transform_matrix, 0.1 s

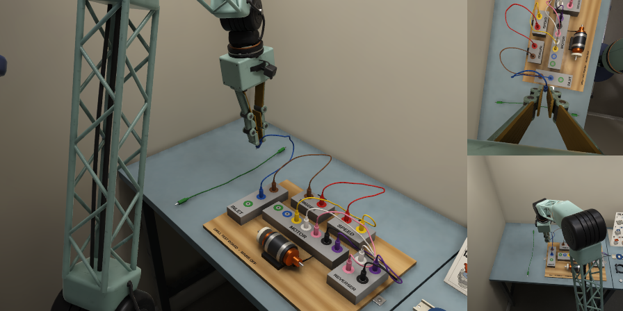R 299 -595 234, -8 -6 -100, -3 100 -5, 11. Camera -551 133 897, 67 -51 -55, -62 -78 -4
matrix: -0.996 -0.030 -0.081 0.299 -0.025 0.998 -0.056 -0.595 0.082 -0.054 -0.995 0.234; gripper: 0.011

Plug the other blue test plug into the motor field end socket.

matrix: -0.939 -0.091 -0.331 0.259 -0.036 0.985 -0.167 -0.577 0.341 -0.144 -0.929 0.231; gripper: 0.000
